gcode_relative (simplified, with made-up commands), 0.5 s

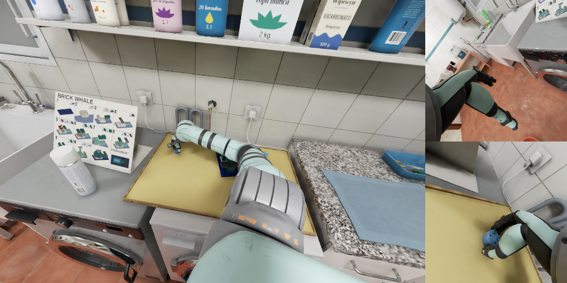R 460 -592 876, 0 0 -100, 83 -56 0, 38, tips 13 13 105, 20 64 105, 5 64 105. L 541 148 1095, 0 0 -100, -100 0 0, 81, tips 13 10 103, 18 -89 104, 3 -90 105. Base. Head -66 36. Camera 70 -82 1431, 28 -74 -61, -91 -41 7

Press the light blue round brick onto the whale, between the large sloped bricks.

T1 G91 G1 X-5.2 Y-1.6 Z9.8 A0.0 B0.0 C0.0 S22.2
T1 M100 (thumb) 0.1 5.5 0.0
T1 M100 (index) 0.0 -7.6 0.1
T1 M100 (middle) 0.0 -7.7 0.0
